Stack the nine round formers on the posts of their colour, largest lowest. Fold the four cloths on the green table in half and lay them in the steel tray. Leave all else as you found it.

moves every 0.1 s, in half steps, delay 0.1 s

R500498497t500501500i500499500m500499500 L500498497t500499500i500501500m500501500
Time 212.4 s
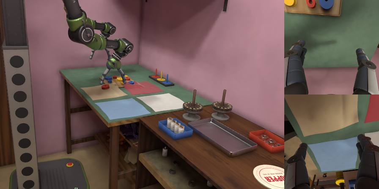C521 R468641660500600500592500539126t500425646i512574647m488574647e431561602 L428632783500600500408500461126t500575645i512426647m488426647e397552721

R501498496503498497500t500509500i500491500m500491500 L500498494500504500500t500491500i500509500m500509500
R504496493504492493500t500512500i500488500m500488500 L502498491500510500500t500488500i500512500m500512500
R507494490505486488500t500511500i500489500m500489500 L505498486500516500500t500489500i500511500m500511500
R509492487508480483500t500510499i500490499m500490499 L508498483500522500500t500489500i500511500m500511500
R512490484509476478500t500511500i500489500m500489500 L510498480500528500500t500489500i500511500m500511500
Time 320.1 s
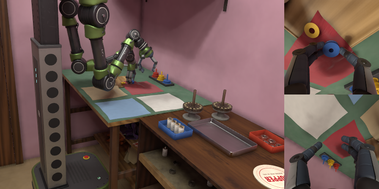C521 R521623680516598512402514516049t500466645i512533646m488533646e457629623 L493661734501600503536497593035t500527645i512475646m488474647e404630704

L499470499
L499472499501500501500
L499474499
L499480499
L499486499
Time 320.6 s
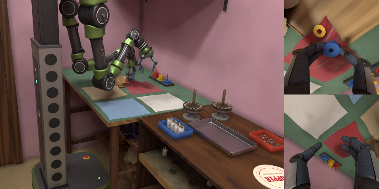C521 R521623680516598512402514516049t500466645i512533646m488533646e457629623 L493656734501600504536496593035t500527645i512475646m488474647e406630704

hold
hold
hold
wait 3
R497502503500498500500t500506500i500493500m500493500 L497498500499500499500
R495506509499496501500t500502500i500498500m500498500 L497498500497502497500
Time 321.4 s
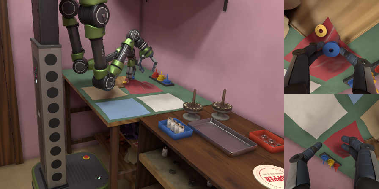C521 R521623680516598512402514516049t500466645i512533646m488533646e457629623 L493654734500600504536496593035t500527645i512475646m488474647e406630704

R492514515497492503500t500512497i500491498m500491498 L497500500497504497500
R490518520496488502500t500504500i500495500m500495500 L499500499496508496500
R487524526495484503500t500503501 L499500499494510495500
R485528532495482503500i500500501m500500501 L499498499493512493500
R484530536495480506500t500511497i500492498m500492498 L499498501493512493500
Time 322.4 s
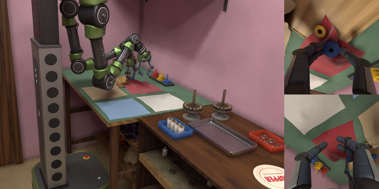C521 R516634691509599508401509494023t500480644i512520646m488520646e457629625 L493654734508600494547502588035t500527645i512475646m488474647e402631705

R482532538493480505500 L499498499493512493500
R482532538495480506500 L497500500493512493500
R484532536495480506500 L497500500491512495500
R485532535495480506500 L497500500490514493500
R485534535495480506500 L499500499491514492500
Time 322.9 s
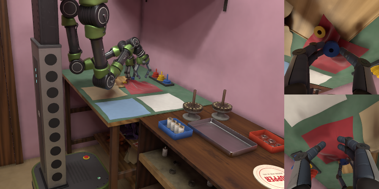C521 R512641700504600504402505479029t500476646i512523646m488523646e457628627 L493655735511599487555504583035t500527645i512475646m488474647e400631705

R485534532496480504500 L499500499493512493500
R486530528496482504500 L499498499494510495500
R487528523497486503500 L499498499494510495500
R486530525499488501500 L499500501493510493500
R484534526 L499500501493512493500
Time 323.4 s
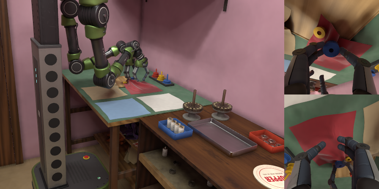C521 R509648706500600500406500465029t500476646i512523646m488523646e457628630 L493655734514597480563507578035t500527645i512475646m488474647e398631705

R483538528500494500500 L497500500491512495500
R484540526500494500500 L499500499493512493500
R487538521500494500500 L499500499493510493500
R490532518 L497500500494510495500
R492522512
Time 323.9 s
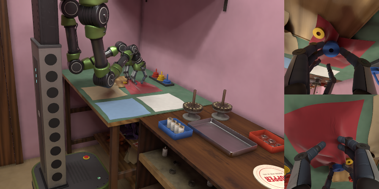C521 R506657712500600500408500460029t500476646i512523646m488523646e457627631 L493655735517595473569508571035t500527645i512475646m488474647e397631705

R493514507501498499500 L499498499497504497500
R495508503
R497504500
hold
hold
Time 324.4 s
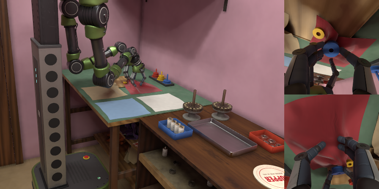C521 R505660714500600500409500459029t500476646i512523646m488523646e456627631 L493655735517594470572508569035t500527645i512475646m488474647e397631705

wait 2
R499500499
R499504499
R499508499
R500510497
R500512497
R500512497
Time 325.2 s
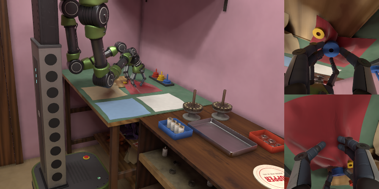C521 R505661714500600500409500459029t500476646i512523646m488523646e456628630 L493655735518594470572508569035t500527645i512475646m488474647e397631705

R499510499
R499508499
R499506499
R499506499
R499504499
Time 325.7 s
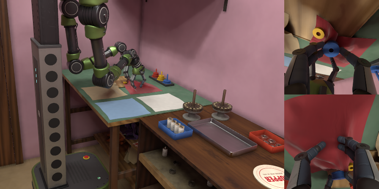C521 R505664714500600500409500459029t500476646i512523646m488523646e456628630 L493655735518594470572508569035t500527645i512475646m488474647e397631705

R499504499
R499504499
R499504499
R499504499
R499506499
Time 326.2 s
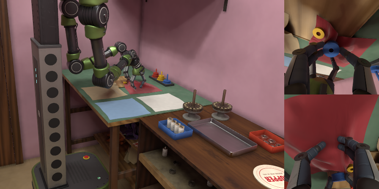C521 R505665714501600500409500459029t500476646i512523646m488523646e456628630 L493655734518594470572508569035t500527645i512475646m488474647e397631705

R499508499
R499498499
Rt500499500
hold
hold
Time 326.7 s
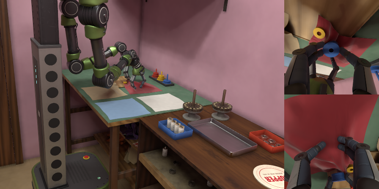C521 R505665714500600500409500459030t500476645i512523646m488523646e456628630 L493655735517594470572508569035t500527645i512475646m488474647e397631705

Rm500500501
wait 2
Rm500501500
R500502497
R500506497
R499510499
R499512499
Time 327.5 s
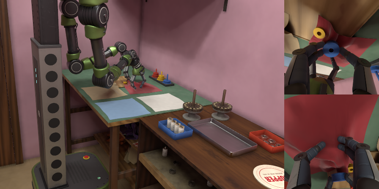C521 R505665714500600500409500459030t500476645i512523646m488523646e456628630 L493655735518594470572508569035t500527645i512475646m488474647e397631705

hold
R500510497
R500508497t500501501i500500501
Rm500501501
Rt500502500i500499500m500499500
Rt500506498i500495499m500495499
Rt500505498m500496499
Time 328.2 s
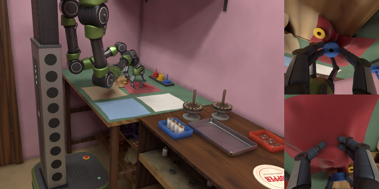C521 R506665714501600500409501459030t500476646i512524647m488523646e456628630 L493655734518594470572508569035t500527645i512475646m488474647e397631705

Rt500503500i500497500
R501508499500500500500t500499500m500499500
R501506499t500498501
hold
Rt500498501i500499501m500500501 L500496500
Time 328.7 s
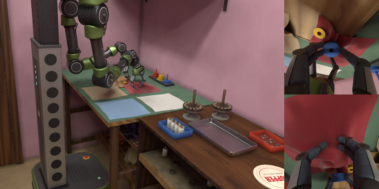C521 R505665714500600500409500459024t500480644i512522646m488521646e456628630 L493655734518594470572508569035t500527645i512475646m488474647e397631705

R501508499 L499492501
L499490504
Ri500499500 L497488506
L497486506
L496486507
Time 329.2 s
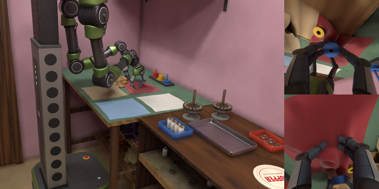C521 R505665714500600500409500459025t500480645i512522646m488521646e456628630 L492653735518594471572508569035t500527645i512475646m488474647e397631705

L497486506
L499486507
L499486507
R500508497 L498486509
L496488507
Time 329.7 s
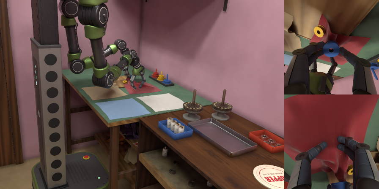C521 R505665714500600500409500459025t500480645i512523646m488521646e456628630 L492651737518594471572508569035t500527645i512475646m488474647e399631706

L497488506
L497486506
L497486506
L497486506
L497488506
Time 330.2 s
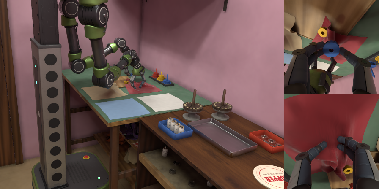C521 R505665714500600500409500459025t500480645i512522646m488521646e456628630 L492648739518594470572508569035t500527645i512475646m488474647e400631707

L497490506
hold
L500496500
hold
hold
hold
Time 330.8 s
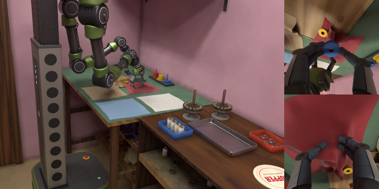C521 R505665714500600500409500459025t500480645i512522646m488521646e456628630 L491647739518594471572508569035t500527645i512475646m488474647e401631707

R500502497 L501494501
R500496497 L506486505501498501500
R500484497 L513476509504496504500
R500472497 L519468512506496505500
R500460497t500497500i500501500m500502500 L526462516507494507500
R501456496 L535460518506494508500
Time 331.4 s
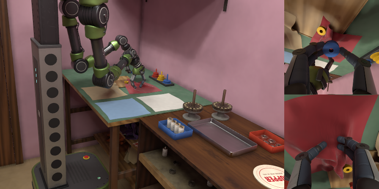C521 R505663714500600500409500459026t500479645i512522646m488521647e456628630 L493643741516595472571508570035t500527645i512475646m488474647e404630709

R504456490 L545466516509492508500
R508462483 L552474514510490509500
R513470474500502500500 L560484511513490509500
R518476465 L567490509513488509500
R523482456 L574494507513488509500
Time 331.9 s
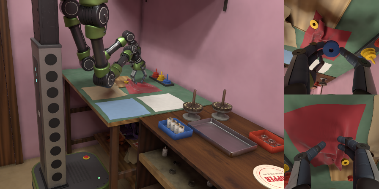C521 R506655713500600500409500459030t500476645i512523646m488523647e457627630 L502638745512597479566508575035t500527645i512475646m488474647e417627714

R526484450500502500500 L577496507513488509500
R528488447500504500500 L580498507516488509500
R528490445 L581498508516486509500
R530492443500504500500 L581498508516486509500
R530492443 L581496506515486508500
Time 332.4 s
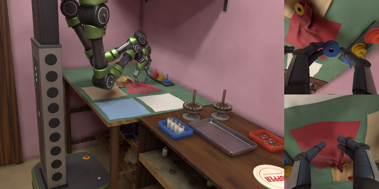C521 R512651702500600500408500461030t500476645i512523646m488523647e457629625 L520637747505599491558505581035t500527645i512475646m488474647e433620715

R530492443499504499500 L581498506512490508500
R530490446499504499500 L580500504510492507500
R528490445 L580500504507494504500
R531490445500504500500 L578500503
R530490446 L577500502
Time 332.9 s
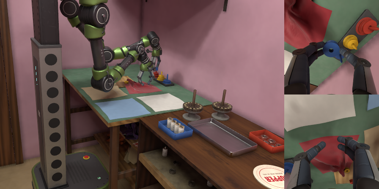C521 R519650690500600500407500463030t500476645i512523646m488523647e456630620 L538637749500600499551501586035t500527645i512475646m488474647e449610716

R527490449500504500500 L574502499
R523492453 L568502499
R520494459 L558502498
R518494465500502500500 L548502500
R514494470 L538504499
